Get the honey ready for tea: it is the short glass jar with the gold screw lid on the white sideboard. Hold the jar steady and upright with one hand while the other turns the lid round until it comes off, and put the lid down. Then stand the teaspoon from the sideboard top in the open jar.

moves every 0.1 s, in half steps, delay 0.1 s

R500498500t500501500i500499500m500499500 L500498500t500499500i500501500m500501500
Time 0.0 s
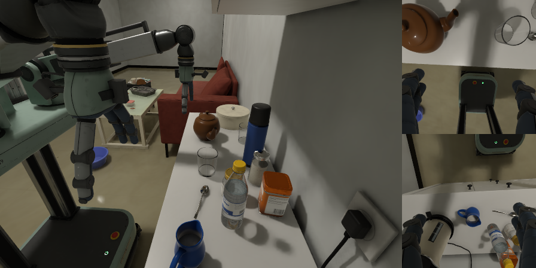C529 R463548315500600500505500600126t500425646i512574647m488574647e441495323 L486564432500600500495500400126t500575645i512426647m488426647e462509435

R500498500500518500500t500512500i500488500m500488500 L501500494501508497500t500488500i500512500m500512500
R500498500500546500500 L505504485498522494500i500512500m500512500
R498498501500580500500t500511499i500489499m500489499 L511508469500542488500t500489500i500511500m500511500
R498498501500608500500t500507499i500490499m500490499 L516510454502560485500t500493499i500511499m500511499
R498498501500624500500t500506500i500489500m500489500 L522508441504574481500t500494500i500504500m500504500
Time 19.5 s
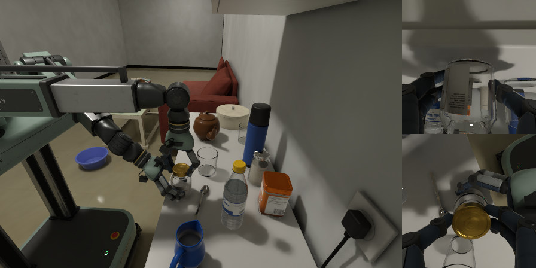C529 R486598369500600500405500532048t500469644i512531646m488537647e461537368 L485617371578561489513501599059t500539645i512462646m488464647e419571391

hold
hold
hold
hold
R507486503
R508470497
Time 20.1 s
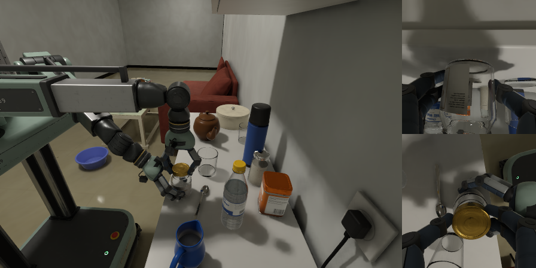C529 R486598369499600500403500523048t500469644i512531646m488537647e461537368 L485617371579561489513501599059t500539645i512462646m488464647e419571391

R510462479502502499500
R509470454
R513496428501504502500 L500510500
R517526411499506503500 L500508500
R516546402498512501500 L500504500
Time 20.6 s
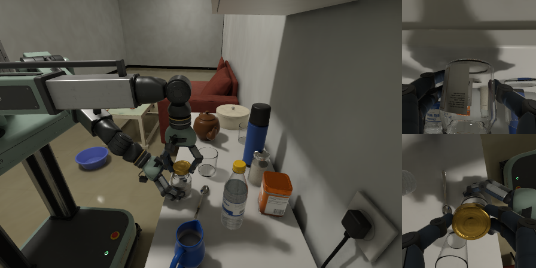C529 R487593362500600500403500524047t500469644i512531646m488537647e463533360 L485617371578561489513501599059t500539645i512462646m488464647e419571391

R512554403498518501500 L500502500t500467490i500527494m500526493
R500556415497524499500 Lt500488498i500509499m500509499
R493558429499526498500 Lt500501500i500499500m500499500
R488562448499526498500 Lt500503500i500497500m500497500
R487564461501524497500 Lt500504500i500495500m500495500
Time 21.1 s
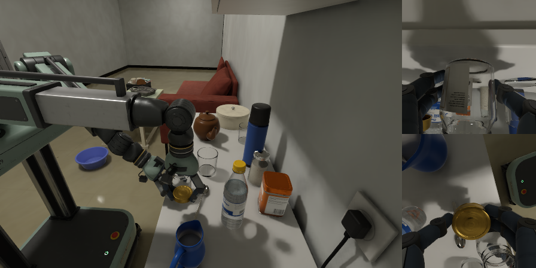C529 R489603346499600500406499535047t500469644i512531646m488537647e464541348 L485617371578561489513501599061t500540644i512461646m488463647e418571391

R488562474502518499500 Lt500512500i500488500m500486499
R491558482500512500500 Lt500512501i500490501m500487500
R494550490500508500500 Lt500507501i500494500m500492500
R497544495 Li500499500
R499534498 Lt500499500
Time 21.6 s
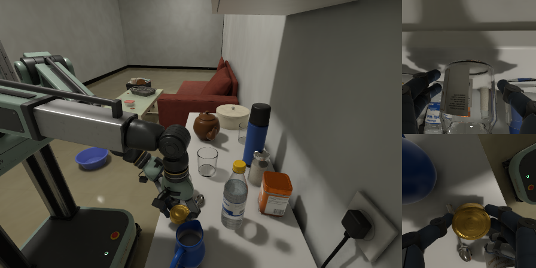C529 R486616340500600500412500547047t500469644i512531646m488537647e462551343 L485618371578562490513500599086t500553645i512449647m488450647e419571391

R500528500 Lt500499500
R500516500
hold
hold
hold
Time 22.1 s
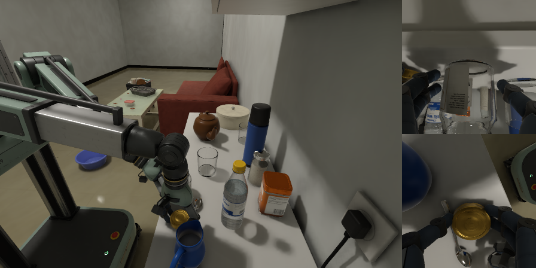C529 R487620339501600500412501548047t500469644i512531646m488537647e461555343 L485618371578562490513500599084t500551645i512450647m488450647e419571391

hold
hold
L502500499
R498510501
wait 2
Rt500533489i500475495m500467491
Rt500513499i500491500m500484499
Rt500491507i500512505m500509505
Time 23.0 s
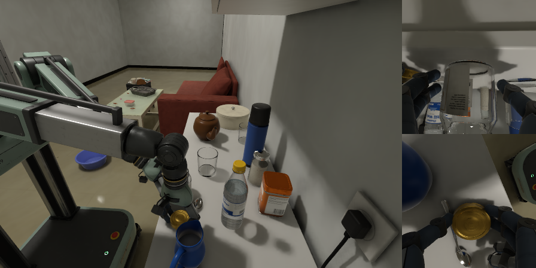C529 R487620339502600500412502548048t500469644i512531647m488537647e461555343 L485618371578562490513500599084t500551645i512450647m488450647e419571391

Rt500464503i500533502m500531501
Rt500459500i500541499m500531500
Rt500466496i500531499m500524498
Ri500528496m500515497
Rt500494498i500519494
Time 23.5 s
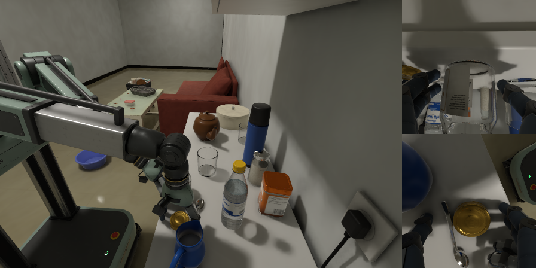C529 R487620339499600500412499548115t500431648i512560651m488565649e463555343 L485618370578562490513500599084t500551645i512450647m488450647e419571391

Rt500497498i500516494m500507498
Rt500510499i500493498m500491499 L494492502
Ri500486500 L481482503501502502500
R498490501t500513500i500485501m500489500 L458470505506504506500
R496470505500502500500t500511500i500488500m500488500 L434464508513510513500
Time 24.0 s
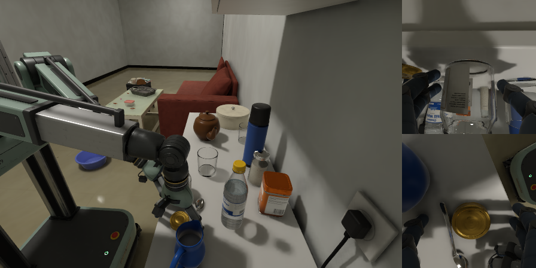C529 R486621339500600500412500548116t500433645i512565646m488566646e462556343 L484616371578562489513500599084t500551645i512450647m488450647e416569391

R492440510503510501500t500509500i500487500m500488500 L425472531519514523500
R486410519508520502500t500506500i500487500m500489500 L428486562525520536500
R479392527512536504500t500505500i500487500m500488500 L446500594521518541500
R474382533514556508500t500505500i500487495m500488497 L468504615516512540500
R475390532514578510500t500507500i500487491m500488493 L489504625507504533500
